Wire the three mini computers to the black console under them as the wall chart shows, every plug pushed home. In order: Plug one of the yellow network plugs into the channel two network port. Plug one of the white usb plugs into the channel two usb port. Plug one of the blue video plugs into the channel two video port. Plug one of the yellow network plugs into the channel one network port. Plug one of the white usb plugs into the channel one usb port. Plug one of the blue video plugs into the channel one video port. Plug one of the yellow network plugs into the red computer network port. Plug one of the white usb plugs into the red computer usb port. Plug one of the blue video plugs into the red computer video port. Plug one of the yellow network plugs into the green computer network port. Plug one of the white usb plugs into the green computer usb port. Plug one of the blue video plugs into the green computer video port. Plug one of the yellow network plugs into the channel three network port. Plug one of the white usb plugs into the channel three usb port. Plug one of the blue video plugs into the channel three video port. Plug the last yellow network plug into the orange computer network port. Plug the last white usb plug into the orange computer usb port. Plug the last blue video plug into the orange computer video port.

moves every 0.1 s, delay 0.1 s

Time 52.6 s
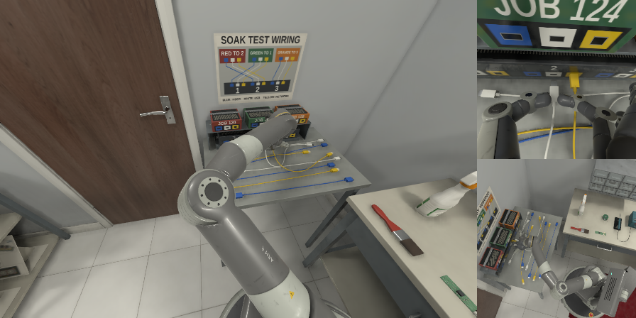C542 R539626426494577563599496514009t500479658i530626655m500511660r470624658e490570297 E517541

R498499507501502500500
R498500507
R500500505
R501499503
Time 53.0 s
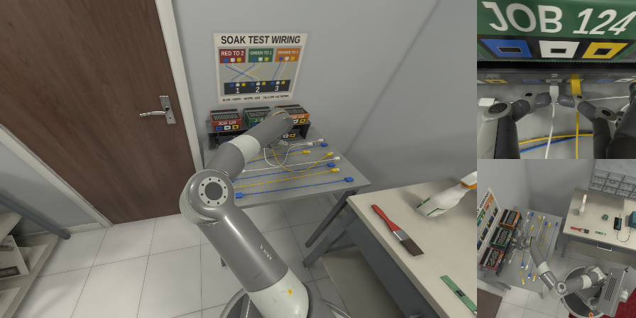C542 R538626430496577563599496512009t500479658i530626655m500511660r470624658e490572299 E517541

R501499502
hold
R501499500
hold
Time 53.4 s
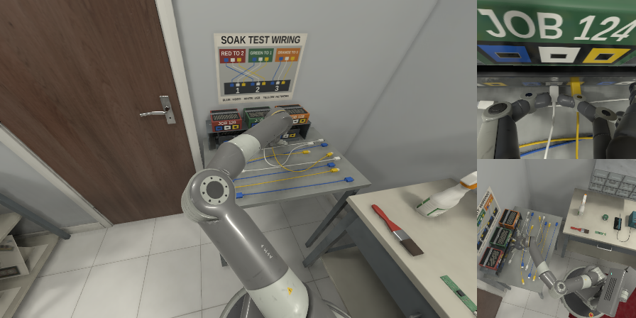C542 R537626431495577563599496512009t500479658i530626655m500511660r470624658e490572300 E517541

hold
hold
R501500501
R501500503
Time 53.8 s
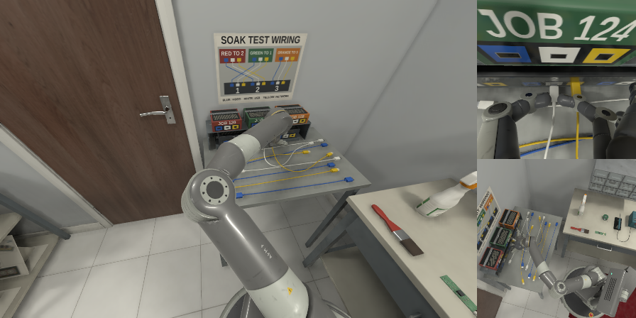C542 R537626431495577563599496512009t500479658i530626655m500511660r470624658e490572300 E517541

R500500505
R500501507
R500502507
R500502506
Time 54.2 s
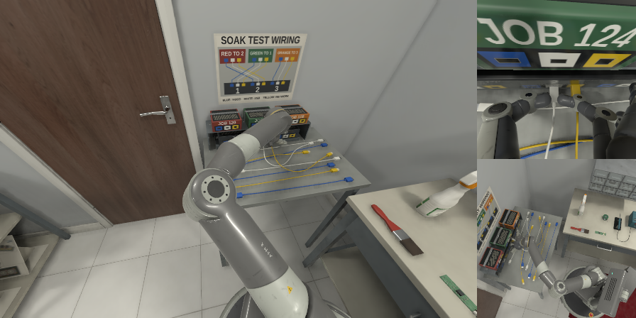C542 R537626433496577563599496512009t500479658i530626655m500511660r470624658e491573301 E517541

hold
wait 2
R500502503t500518490i500500501m500473481
R500501502500501501500t500508496m500487493r500501499
R501501501t500499500i500499500m500499500r500501500
